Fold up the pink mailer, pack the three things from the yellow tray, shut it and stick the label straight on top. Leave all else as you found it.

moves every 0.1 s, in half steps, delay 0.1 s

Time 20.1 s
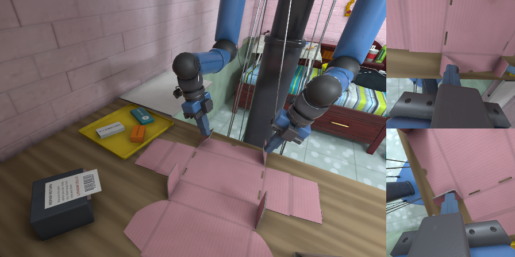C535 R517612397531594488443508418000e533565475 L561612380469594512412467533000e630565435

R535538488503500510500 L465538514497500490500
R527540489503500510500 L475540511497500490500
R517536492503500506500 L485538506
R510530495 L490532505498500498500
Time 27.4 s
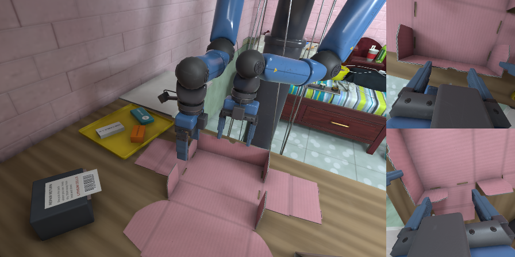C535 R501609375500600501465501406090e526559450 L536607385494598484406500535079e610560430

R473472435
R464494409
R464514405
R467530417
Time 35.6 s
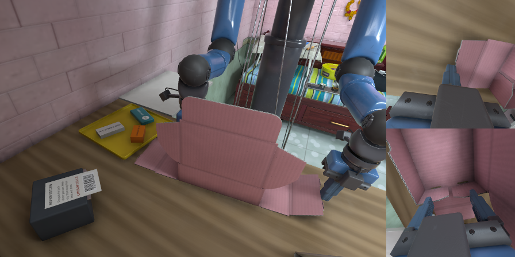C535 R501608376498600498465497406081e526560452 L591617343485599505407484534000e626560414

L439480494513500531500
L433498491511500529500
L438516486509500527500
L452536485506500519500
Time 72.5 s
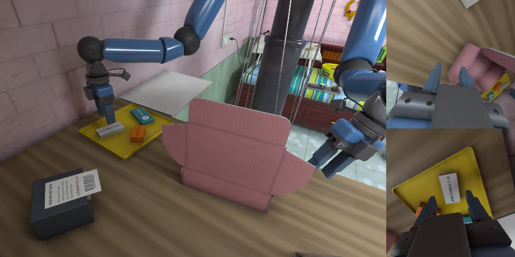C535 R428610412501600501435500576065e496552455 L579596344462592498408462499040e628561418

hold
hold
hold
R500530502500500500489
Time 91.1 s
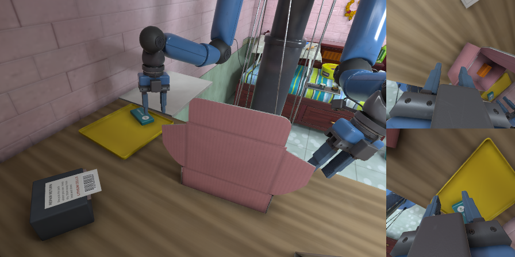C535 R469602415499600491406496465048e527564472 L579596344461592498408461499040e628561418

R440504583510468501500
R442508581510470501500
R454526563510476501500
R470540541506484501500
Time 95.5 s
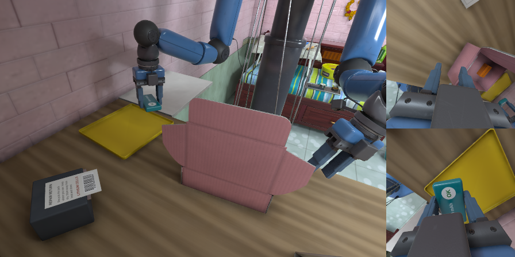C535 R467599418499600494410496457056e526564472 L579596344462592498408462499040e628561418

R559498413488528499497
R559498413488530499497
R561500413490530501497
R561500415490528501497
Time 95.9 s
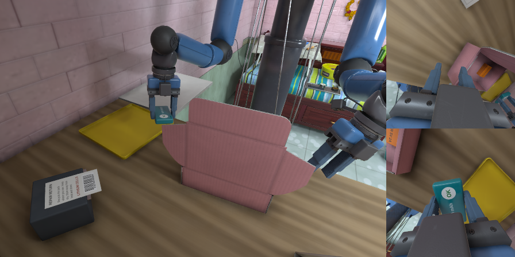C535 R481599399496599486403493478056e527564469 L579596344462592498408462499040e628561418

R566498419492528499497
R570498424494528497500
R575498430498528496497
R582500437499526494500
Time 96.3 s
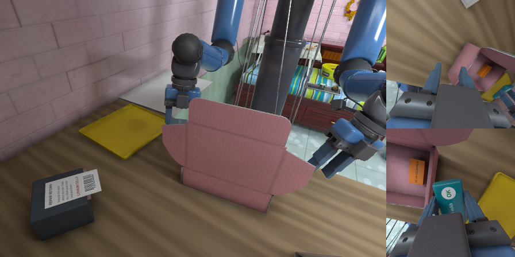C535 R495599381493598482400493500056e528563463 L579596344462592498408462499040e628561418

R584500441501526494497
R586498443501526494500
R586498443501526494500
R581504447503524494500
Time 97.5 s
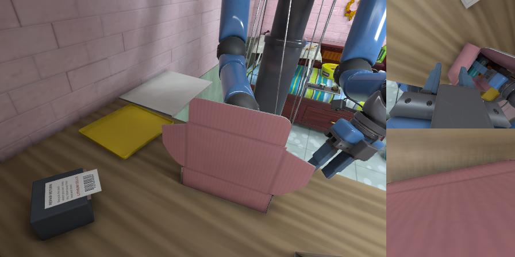C535 R529623358500600500407500536056e533554437 L579596344462592498408462499040e628561418

hold
hold
R498500500500500500510
R500500500500500500507
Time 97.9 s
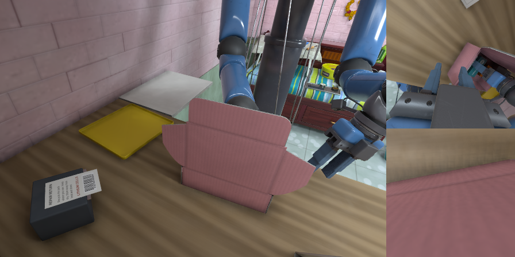C535 R529624358500600500407500536056e533554437 L579596344461592498408461499040e628561418

R500498500
hold
hold
hold
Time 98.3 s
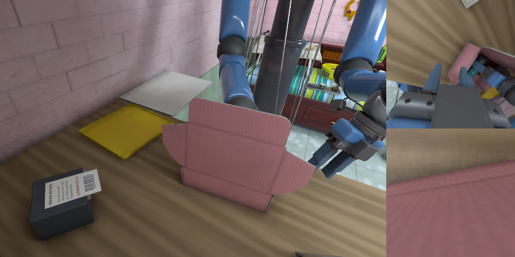C535 R529624358500600500407500536063e533554437 L579596344461592498408461499040e628561418

R500500502
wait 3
R500462502 L492488497507490509500
R502424504 L481476494514482519500
R502406504500498498500 L479472492518482522500
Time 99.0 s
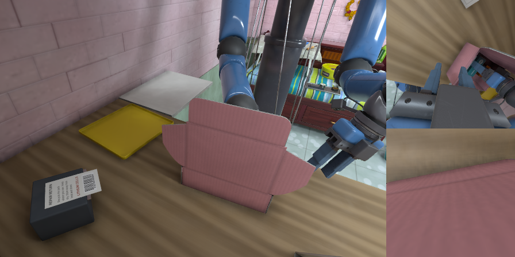C535 R529620358500600500407500536063e533555437 L579595344459591499409459495040e628561418

R503408508498494498500 L479472492521482524500
R501428512491486495500 L481472492520482522500
R500454518485476492500 L481472490522482522500
R494466521483470490500 L479472492524484522500
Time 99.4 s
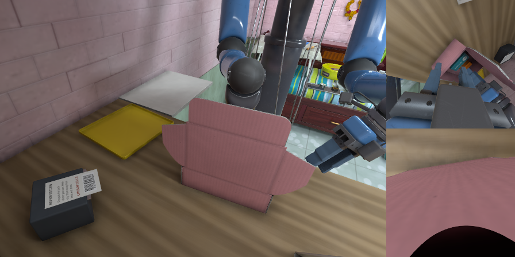C535 R530602359502600496405503531063e533556440 L574589342444582505419446475040e628560414

R490468521483470490500 L479472494524484522500
R480472520485470490500 L479472492526486519500
R468478520485468490500 L481472492526488519500
R458482519487468489500 L483474492528488519500
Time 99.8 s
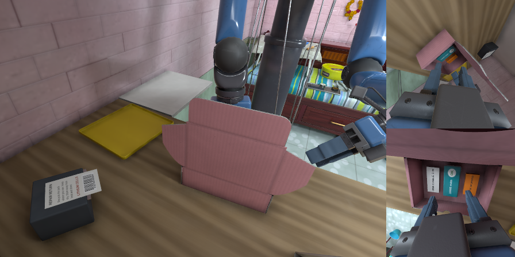C535 R527595364512598485401513507063e531559449 L569583340430570513433441455040e629558409

R452486517487468489500 L483474492530488517500
R449488515485470492500 L481474494530490517500
R449488515485470492500 L481472494530492517500
R451488515483470492500 L485474494530492515500
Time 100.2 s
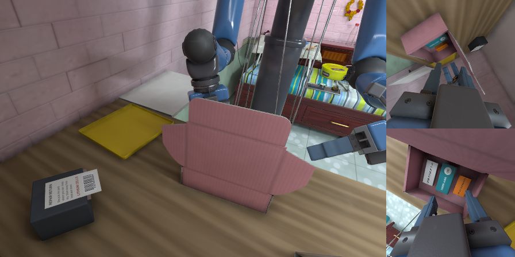C535 R517591368524595479404520481063e526560453 L565577339420556520446445437040e629556404

R451488513481470494500 L485472494530492515500
R451488513481470494500 L485474496532494515500
R451488513479470494500 L485474494534496515500
R451488513479472494500 L485474494534496515500
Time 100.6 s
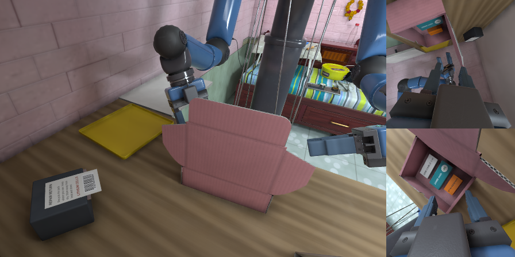C535 R506588371536589473413521456063e521560454 L562571337413540527456456422040e628554399

R451488513477474496500 L485474494532496513500
R453486511475474497500 L485474494532496513500
R454486507475474497500 L485474494534498513500
R456484499477474496500 L487476493534500513500
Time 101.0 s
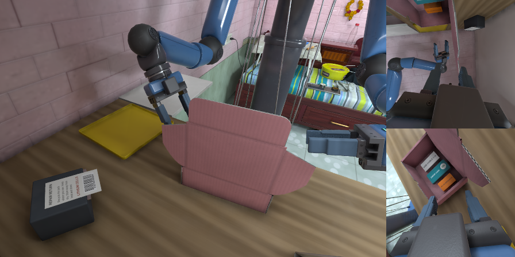C535 R495586373546582466425515435063e515559454 L559565335408523533462473412040e628551395

R459484490477474494500 L487476493533500511500
R464484480479472492500 L487476493533498511500
R469486475479472490500 L489478493529498511500
R477484470481472488500 L493486495519500506500
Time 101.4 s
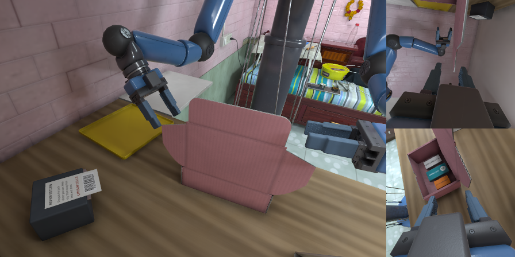C535 R486582371557573463441505419063e506555450 L556560334407505536464494407040e626548391

R482484468482474486500
R484484467486476481500
R487486471490480481500
R494490483495488488500
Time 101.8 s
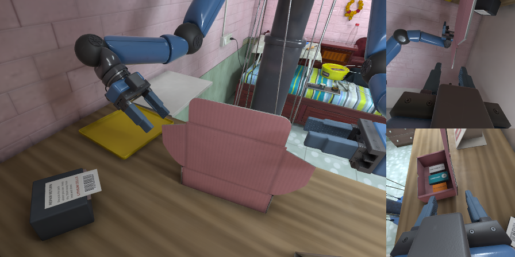C535 R481579364572561467459500409063e495545440 L555558333407500536464501407040e626547389

hold
hold
hold
hold
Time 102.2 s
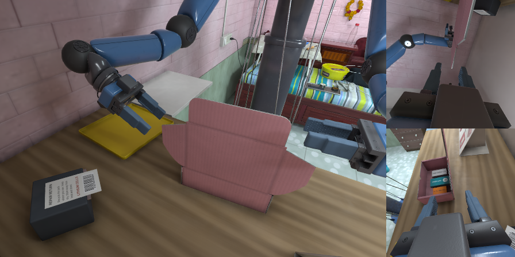C535 R480578362577556470464500407063e491540436 L555559333407500536464500407040e626547389

R521510490502500498465 L479500506502500500488
R544520477504500498500 L459500510
R552520476 L455500513502500500500
R548516481 L463498514
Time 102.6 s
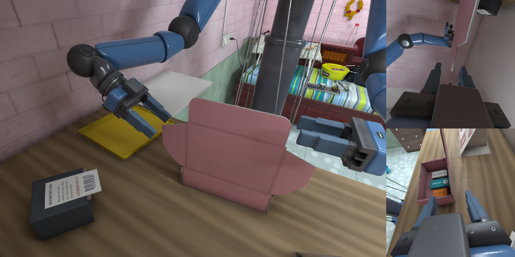C535 R485580360578556471464501407063e494541435 L550558334407500536464501407039e624547390

R531510489 L481498510
hold
hold
L498500500
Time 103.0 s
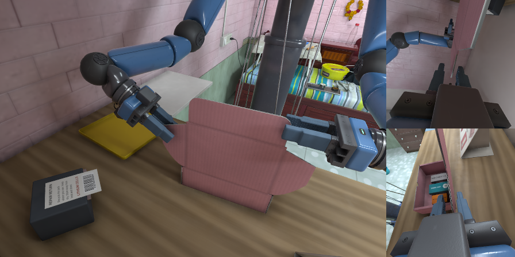C535 R492583357578556471464501407028e498543435 L545558336407500536464502407028e622547391

hold
hold
hold
hold
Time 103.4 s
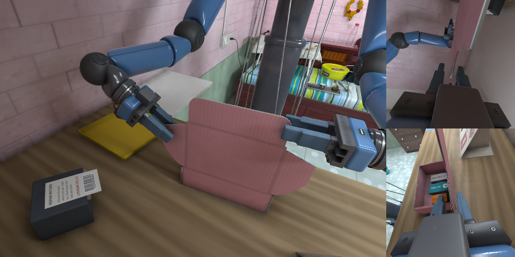C535 R492583357578556471464501407028e498543435 L545558336407500536464502407028e622547391

hold
L502498500
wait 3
R502498502500500500472 L500500502500500500472
hold
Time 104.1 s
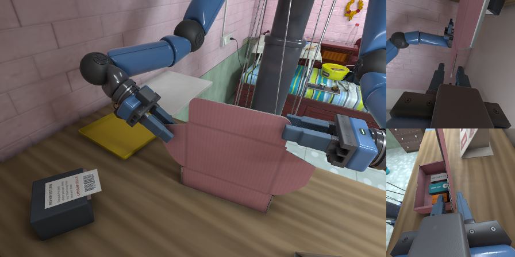C535 R492583357578556471464501407028e498543435 L545558336407500536464502407028e622547391

R500500500
L500498500
hold
hold
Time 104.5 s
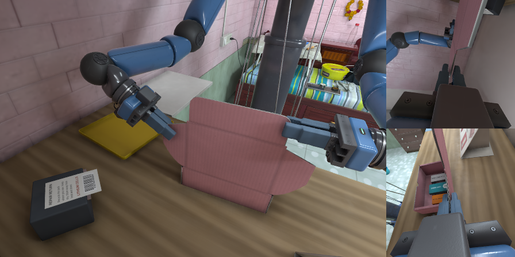C535 R492583357578556471464502407007e498543435 L545558336407500536464502407005e622547391

hold
hold
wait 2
L503500506487500505500
L505500512473500511500
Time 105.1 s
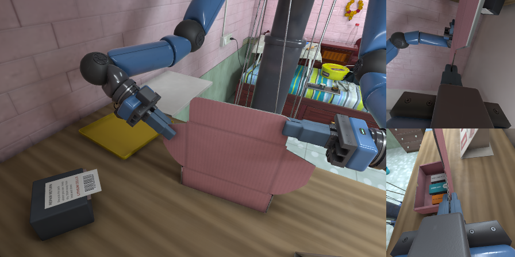C535 R492583357578556471464501407006e498543435 L545558336407500536464500407002e622547391

L505502513467500512500
L505502513465500514500
L505504513465500514500
L505504513465500514500
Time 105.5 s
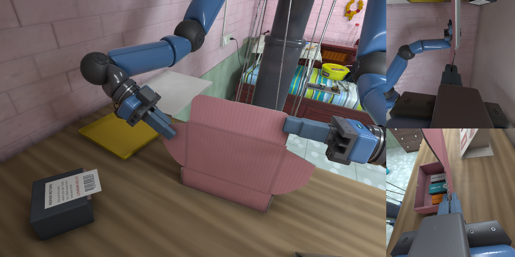C535 R492583357578556471464501407006e498543435 L546559339407500536466474410002e623550394

L505506512463502514500
L505506512463502514500
L505508512465500514500
L505508512465500514500
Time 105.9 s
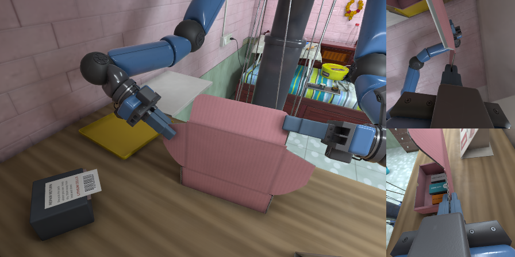C535 R492583357578556471464501407006e498543435 L547560342407500536470448420002e624552397

L505510510465500514500
L505510510465502512500
L505510508465502512500
L505512508465500514500
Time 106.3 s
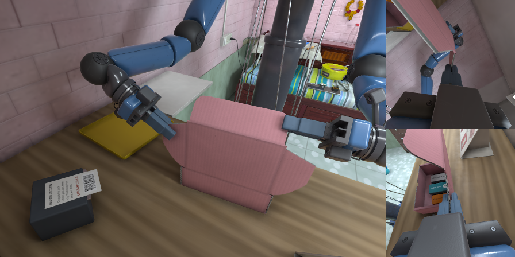C535 R492583357578556471464501407006e498543435 L548562344407500536476426437002e625553399

L505512508465500514500
L503512508465500514500
L503512506465500514500
L502514504465500514500
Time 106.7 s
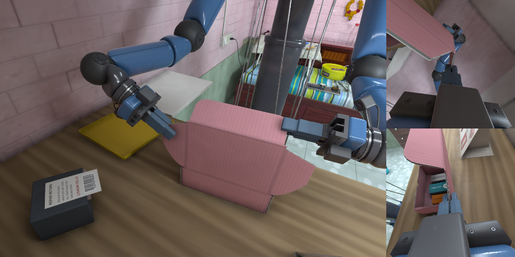C535 R492583357578556471464501407006e498543435 L549565346407500536485410459002e625554401

L502514504465500512500
L502514502465500512500
L502514502465500514500
L502514502465500514500
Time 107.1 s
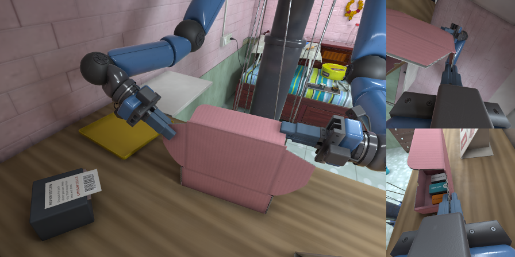C535 R492583357578556471464501407006e498543435 L549568347407500536494402484002e625554401

L500514500465500512500
L500514498465500512500
L500514498465500514500
L500514498463500514500
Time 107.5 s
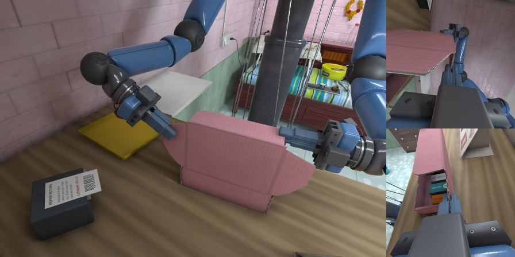C535 R492583357578556471464501407006e498543435 L549571347407500536504401510002e625554401

L500512496465500514500
L500512496465500514500
L500512496465500514500
L499512494465498514500
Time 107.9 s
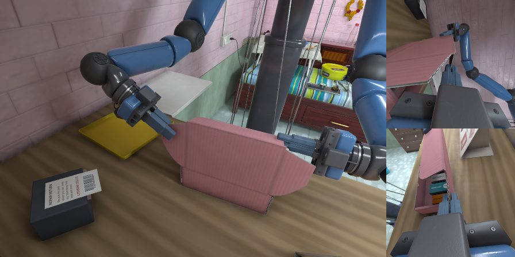C535 R492583357578556471464501407006e498543435 L549574346407500536514408535002e625553399

L497510494463498514500
L497508494467500512500
L500502498487500505500
L502496502506500497500
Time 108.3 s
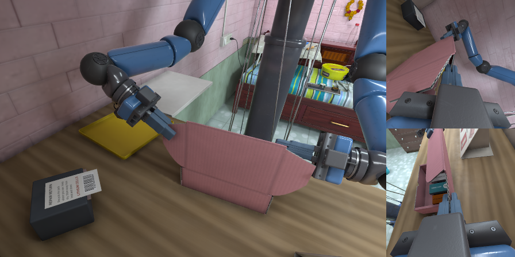C535 R492583357578556471464501407006e498543435 L548576345407500536521420555002e624551397

L502496502508500497500
hold
hold
L500498500500500500528
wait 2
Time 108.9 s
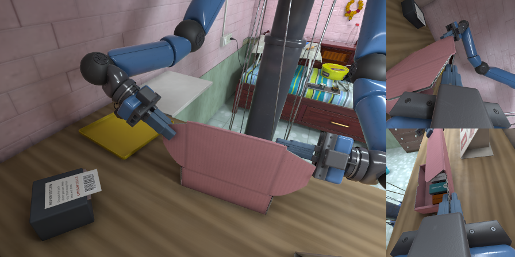C535 R492583357578556471464501407006e498543435 L549576345407500536520417551002e624552397

hold
hold
hold
hold
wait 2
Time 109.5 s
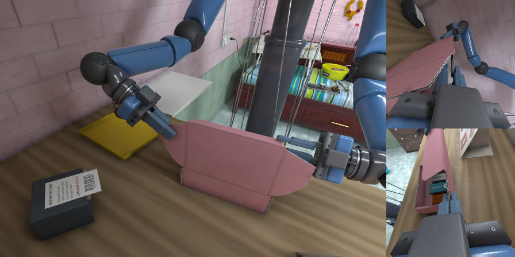C535 R492583357578556471464501407006e498543435 L549576345407500536520417552021e624552397

hold
L504498504500498500500
L511490505502498498500
L534490496502492498500
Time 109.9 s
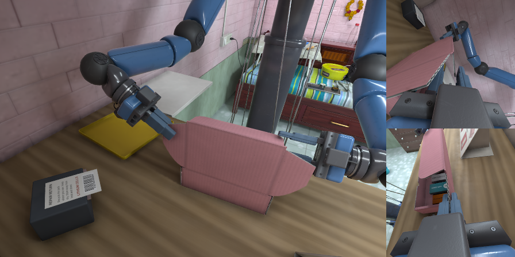C535 R492583357578556471464501407006e498543435 L549575345406500535519417552030e624552398

L564494479500484500500
L571500472490484499500
L554504474477494496500
L534506480469502495500
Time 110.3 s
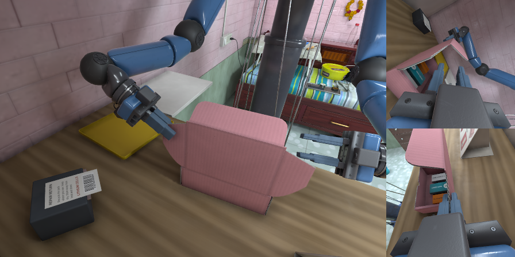C535 R492583357578556471464501407006e498543435 L562574341404503526513419557030e630556403

L520506484465508496500
L519508486465508494500
L519508486465508494500
L519508486465508494500
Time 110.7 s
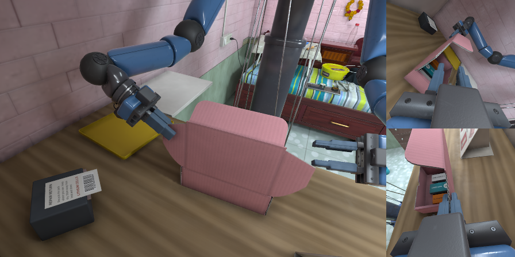C535 R492583357578556471464501407006e498543435 L567576337405515529513436576030e632554399

L517506486467508493500
L511504487467510493500
L503504488467514491500
L495502488469516489500
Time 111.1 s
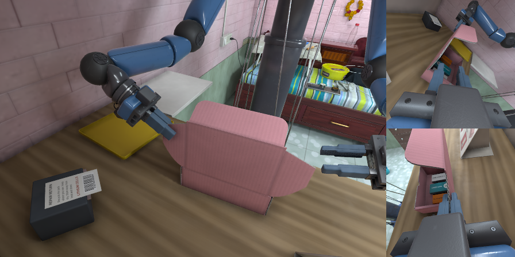C535 R492583357578556471464501407006e498543435 L570578334409527530517457589030e632552396

L493500487469514489500
L493502487469514491500
L493502487471516491500
L493502487471516489500
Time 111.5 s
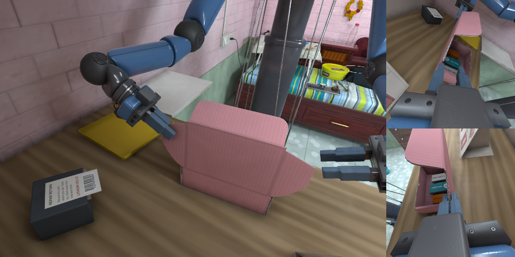C535 R492583357578556471464501407006e498543435 L569578331415541533525478594030e630549392

L495500487469514489500
L485504494473512491500
L468510503481510494500
L455514513490506497500
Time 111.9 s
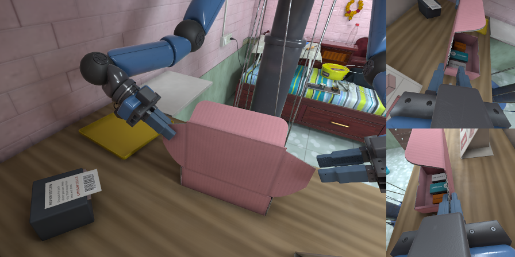C535 R492583357578556471464501407006e498543435 L566579329422554531534495594030e627547389

L450518519
L460516516498500500500
L481506508
hold
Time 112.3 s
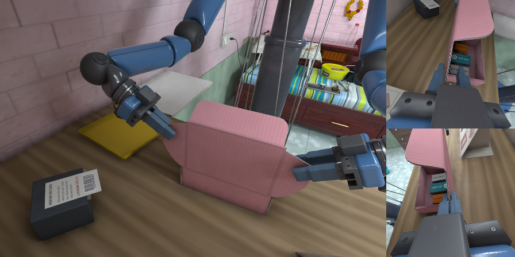C535 R492583357578556471464501407006e498543435 L556582332423556531536498593030e623548391

hold
L502500500
L502500500500500500470
hold
hold
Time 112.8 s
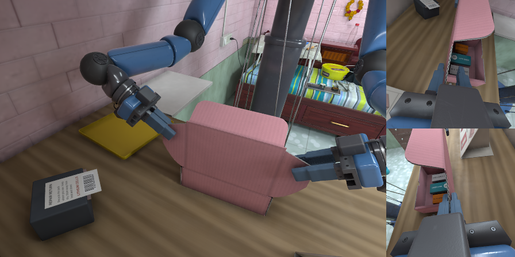C535 R492583357578556471464501407006e498543435 L556582332423556530536498593030e623548392

hold
hold
hold
hold
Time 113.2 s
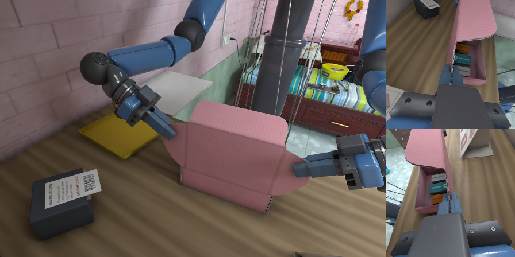C535 R492583357578556471464501407006e498543435 L556582332423556530536498593006e623548391

hold
R502500504500516500500 L501500506500484500500
R505500508500532500500 L501500510500468500500
R507500511500538500500 L501498514500462500500
R507500511502538500500 L501498514500462500500
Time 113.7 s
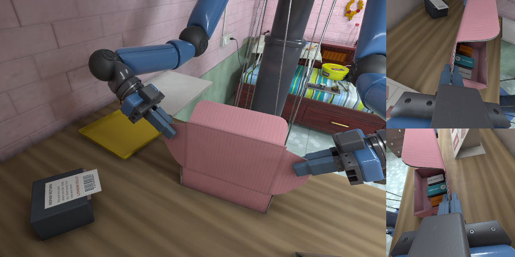C535 R492583357572556459450501413006e501549440 L557582333419556518521499598006e625552398

R507500509502538500500 L499500512500462500500
R507500507500538500500 L499500508500462500500
R509500507500538500500 L497500508500462500500
R511500505500538500500 L497500510502462500500
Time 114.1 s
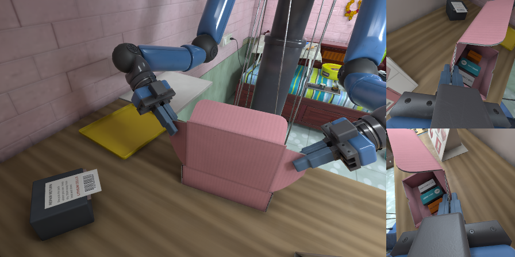C535 R494582360557557441428501431006e511557453 L557582335418557494492499600006e628560413

R511500505500538500500 L495500513502462500500
R511500505500538500500 L495500511500462500500
R510500503500538500500 L495500509500462500500
R512500503500538500500 L493502509500462498500
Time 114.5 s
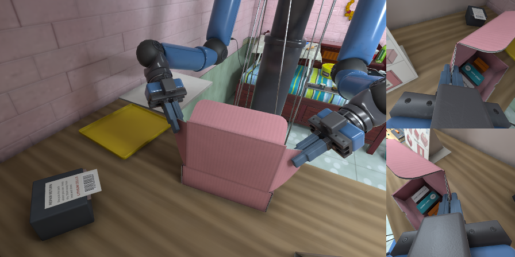C535 R495582361537557427411501455006e522563464 L556582338423557471463499593006e630563426

R512500501500538500500 L493502509500462498500
R512502501500538500500 L493502509500462500500
R512502499500538500500 L493502509500462500500
R510502499500538500500 L491502509500462498500
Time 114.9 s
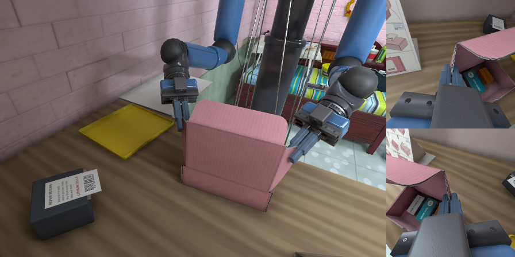C535 R498582362514557419401500483006e531565474 L555582340436557449437499578006e633565436

R510502499502538500500 L491502507500464498500
R510502497502538500500 L490502505502464498500
R510502497500538500500 L490504505502464500500
R510504497500536500500 L488504505500462500500
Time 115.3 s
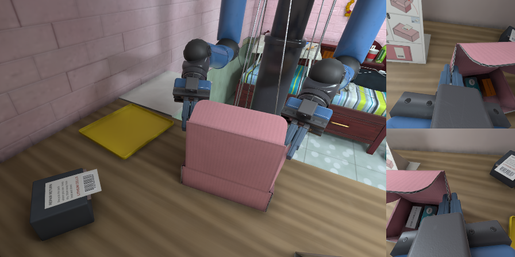C535 R500582362489558419401500513006e536565481 L554582341453557433418499557006e633565439

R510504497500536500500 L488504505500462498500
R510504497500536500500 L490504503500464498500
R508506501492530501500 L495506509494472503500
R509510509482520504500 L499510514485482508500
